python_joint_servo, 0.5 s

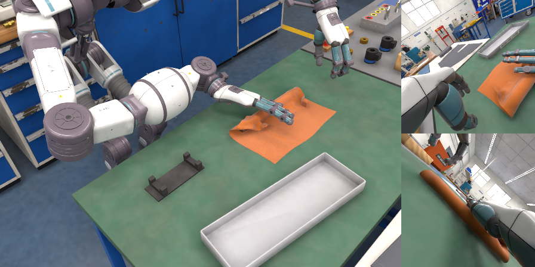R joints 110 28 -94 116 4 -89 82, 773 40 -22, 53 -14 -84, 85 15 51, 35, tips 72 128 92, 37 178 120, 6 189 126. L joints 120 60 -77 97 80 -59 13, 845 302 104, 5 -2 -100, -90 43 -5, 62, tips 21 -17 153, 30 -99 154, 6 -99 155. Torso joints 288. Camera 1264 -672 744, -54 52 -66, 74 67 -7
right.servo_j([1.918, 0.490, -1.645, 2.027, 0.062, -1.557, 1.428])
right.gripper.move(0.035)
right.move_thumb(0.072, 0.128, 0.092)
right.move_index(0.037, 0.178, 0.120)
right.move_middle(0.006, 0.189, 0.126)
left.servo_j([2.092, 1.045, -1.339, 1.693, 1.393, -1.034, 0.224])
left.gripper.move(0.062)
left.move_thumb(0.021, -0.017, 0.153)
left.move_index(0.030, -0.099, 0.154)
left.move_middle(0.006, -0.099, 0.155)
torso.move(0.288)

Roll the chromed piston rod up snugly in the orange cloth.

right.servo_j([1.911, 0.477, -1.601, 1.857, 0.075, -1.401, 1.379])
right.move_thumb(0.073, 0.127, 0.092)
right.move_index(0.037, 0.178, 0.119)
left.servo_j([2.092, 1.045, -1.339, 1.691, 1.394, -1.034, 0.223])
left.move_middle(0.006, -0.099, 0.154)
